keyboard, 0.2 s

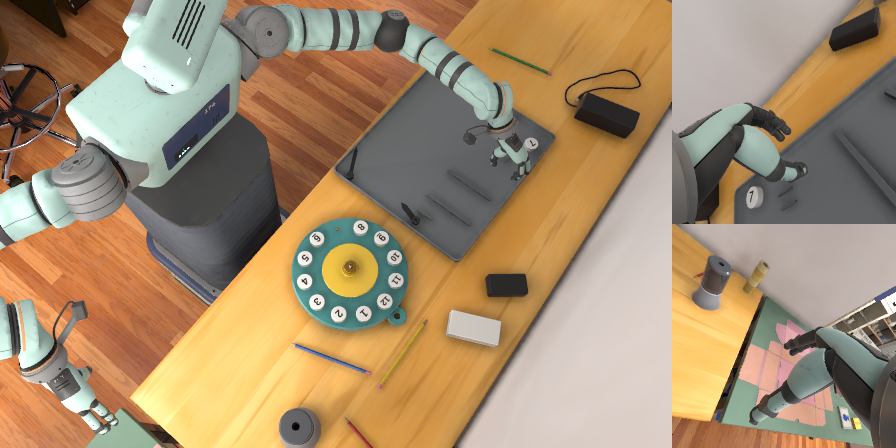R -386 936 84, 1 100 0, 54 -1 -84, 81, tips 13 -10 103, 18 89 104, 3 90 105. L 409 1125 618, -1 100 -1, -81 0 58, 42, tips 13 -12 104, 20 -66 105, 6 -66 105. Base. Camera 1198, 1 92 39, 100 -1 0

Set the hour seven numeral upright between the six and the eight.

L> d39 w43 q7 x1
